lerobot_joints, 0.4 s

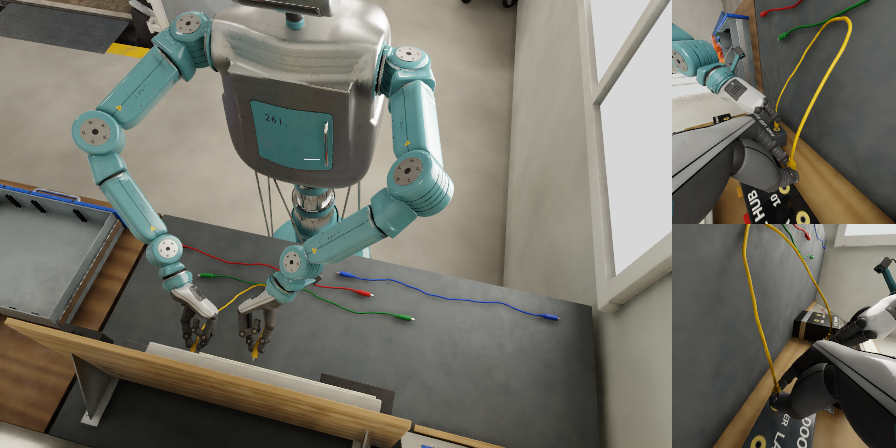R joints 82 30 -117 79 -19 -11 42, 616 -102 929, 80 -4 -60, 1 100 -5, 1, tips 16 37 124, 16 60 125, 7 45 64. L joints 101 18 -129 88 24 -22 17, 600 51 987, 77 15 -62, -1 97 23, 0, tips 15 -37 125, 16 -59 127, 7 -44 64. Torso joints 391. Base. Camera 840 281 1947, -51 -12 -85, -24 97 0
{"right_j1.pos": 82.1, "right_j2.pos": 29.6, "right_j3.pos": -117.1, "right_j4.pos": 79.5, "right_j5.pos": -19.4, "right_j6.pos": -11.1, "right_j7.pos": 42.4, "right_grip.pos": 1, "right_thumb_x.pos": 15.8, "right_thumb_y.pos": 36.8, "right_thumb_z.pos": 123.6, "right_index_x.pos": 16.2, "right_index_y.pos": 60.1, "right_index_z.pos": 124.7, "right_middle_x.pos": 6.8, "right_middle_y.pos": 44.7, "right_middle_z.pos": 63.9, "left_j1.pos": 100.6, "left_j2.pos": 18.0, "left_j3.pos": -129.5, "left_j4.pos": 88.2, "left_j5.pos": 24.3, "left_j6.pos": -21.9, "left_j7.pos": 17.0, "left_grip.pos": 0, "left_thumb_x.pos": 15.4, "left_thumb_y.pos": -37.0, "left_thumb_z.pos": 125.1, "left_index_x.pos": 15.8, "left_index_y.pos": -59.0, "left_index_z.pos": 127.1, "left_middle_x.pos": 6.7, "left_middle_y.pos": -44.5, "left_middle_z.pos": 64.2, "t1.pos": 391.1, "forward.pos": 0.0, "left.pos": 0.0, "turn_left.pos": 0.0}

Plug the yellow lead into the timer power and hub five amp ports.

{"right_j1.pos": 81.7, "right_j2.pos": 29.2, "right_j3.pos": -116.5, "right_j4.pos": 77.8, "right_j5.pos": -19.6, "right_j6.pos": -9.9, "right_j7.pos": 42.4, "right_grip.pos": 0, "right_thumb_x.pos": 16.0, "right_thumb_y.pos": 41.8, "right_thumb_z.pos": 121.6, "right_index_x.pos": 16.1, "right_index_y.pos": 56.7, "right_index_z.pos": 123.6, "right_middle_x.pos": 6.8, "right_middle_y.pos": 44.7, "right_middle_z.pos": 64.0, "left_j1.pos": 100.6, "left_j2.pos": 18.0, "left_j3.pos": -129.5, "left_j4.pos": 88.1, "left_j5.pos": 24.3, "left_j6.pos": -21.8, "left_j7.pos": 16.9, "left_grip.pos": 0, "left_thumb_x.pos": 16.3, "left_thumb_y.pos": -47.2, "left_thumb_z.pos": 122.0, "left_index_x.pos": 17.4, "left_index_y.pos": -47.6, "left_index_z.pos": 123.9, "left_middle_x.pos": 6.7, "left_middle_y.pos": -44.5, "left_middle_z.pos": 64.3, "t1.pos": 391.1, "forward.pos": -0.2, "left.pos": -0.1, "turn_left.pos": 0.0}
